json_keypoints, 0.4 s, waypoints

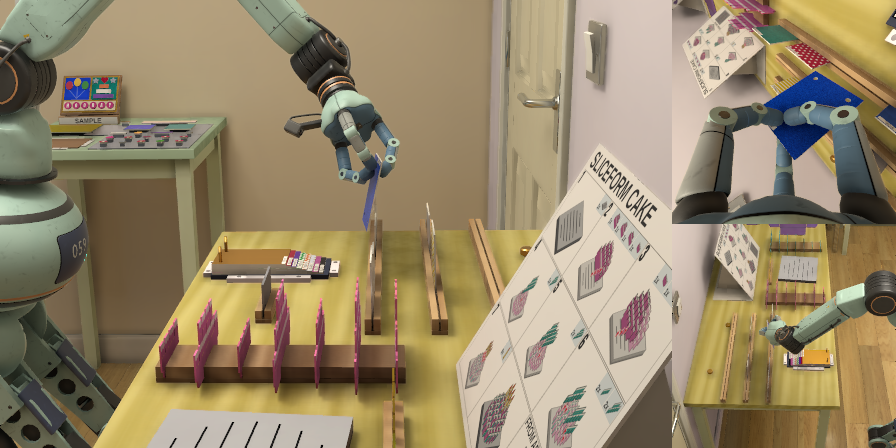R 588 -230 162, 36 -74 -57, 36 67 -65, 2, tips 0 -10 133, 9 3 133, -7 4 143. Base. Camera 602 -1570 463, -5 96 -27, 100 5 -2
{"arm": {"points": [545.5, -141.2, 230.0, 584.1, -237.9, 169.3, 592.3, -222.9, 154.8], "thumb": [0.0, -9.5, 133.0], "index": [9.1, 3.4, 132.6], "middle": [-7.3, 4.3, 143.5]}, "base": [0.0, 0.0, 0.000]}

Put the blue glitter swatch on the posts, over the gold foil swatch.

{"arm": {"points": [550.2, -133.5, 254.4, 568.1, -231.2, 186.4, 571.4, -218.2, 171.5], "thumb": [0.0, -9.2, 132.9], "index": [8.1, 4.3, 132.5], "middle": [-0.5, 0.3, 139.3]}, "base": [0.1, -0.1, 0.000]}
